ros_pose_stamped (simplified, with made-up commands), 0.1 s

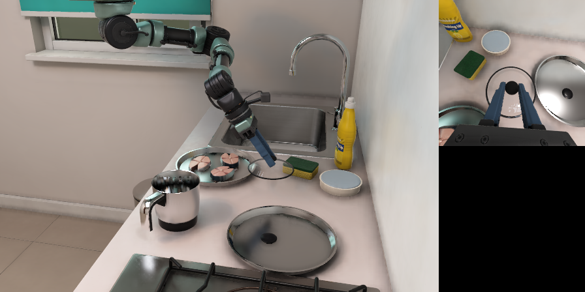R 521 -114 112, 57 2 -82, 4 -100 0, 27. Camera 606 -1124 603, -20 89 -41, 98 22 -1
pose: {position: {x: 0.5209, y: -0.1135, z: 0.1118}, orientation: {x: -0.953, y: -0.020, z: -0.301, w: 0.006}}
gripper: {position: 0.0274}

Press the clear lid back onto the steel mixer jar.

pose: {position: {x: 0.4977, y: -0.1338, z: 0.1503}, orientation: {x: -0.954, y: 0.001, z: -0.301, w: 0.000}}
gripper: {position: 0.0000}
